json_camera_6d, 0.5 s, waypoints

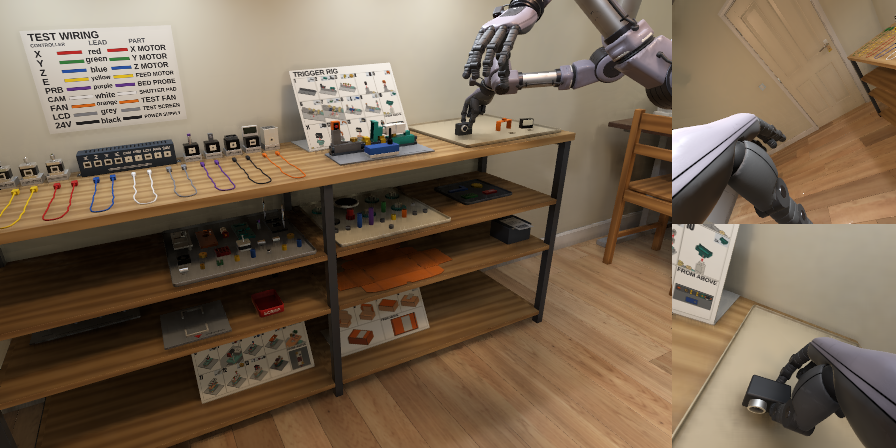R 487 -370 1651, -14 93 34, -14 -36 92, 11, tips 15 29 124, 22 64 125, 5 45 63, -12 43 56, -28 40 51. L 297 -285 870, -11 97 20, 76 -4 65, 96, tips 15 12 123, 26 -105 124, 5 -106 125, -16 -106 122, -40 -102 103. Base. Camera 1236, -5 -92 -39
{"right": {"position": [0.487, -0.370, 1.651], "rotation": [-0.980, -0.087, -0.179, -0.137, -0.361, 0.923], "gripper": 0.011, "thumb": [0.015, 0.029, 0.124], "index": [0.022, 0.064, 0.125], "middle": [0.005, 0.045, 0.063], "ring": [-0.012, 0.043, 0.056], "little": [-0.028, 0.040, 0.051]}, "left": {"position": [0.297, -0.285, 0.870], "rotation": [-0.636, -0.226, 0.737, 0.763, -0.043, 0.645], "gripper": 0.096, "thumb": [0.015, 0.012, 0.123], "index": [0.026, -0.105, 0.124], "middle": [0.005, -0.106, 0.125], "ring": [-0.016, -0.106, 0.122], "little": [-0.040, -0.102, 0.103]}, "base": [0.000, 0.000, 0.000]}

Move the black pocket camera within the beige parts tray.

{"right": {"position": [0.488, -0.360, 1.655], "rotation": [-0.980, -0.087, -0.179, -0.136, -0.360, 0.923], "gripper": 0.000, "thumb": [0.018, 0.042, 0.120], "index": [0.021, 0.051, 0.121], "middle": [0.005, 0.045, 0.063], "ring": [-0.012, 0.043, 0.056], "little": [-0.027, 0.039, 0.051]}, "left": {"position": [0.297, -0.285, 0.871], "rotation": [-0.636, -0.226, 0.737, 0.763, -0.043, 0.645], "gripper": 0.096, "thumb": [0.015, 0.012, 0.123], "index": [0.026, -0.105, 0.124], "middle": [0.005, -0.106, 0.125], "ring": [-0.016, -0.106, 0.122], "little": [-0.040, -0.102, 0.103]}, "base": [0.000, 0.000, 0.000]}
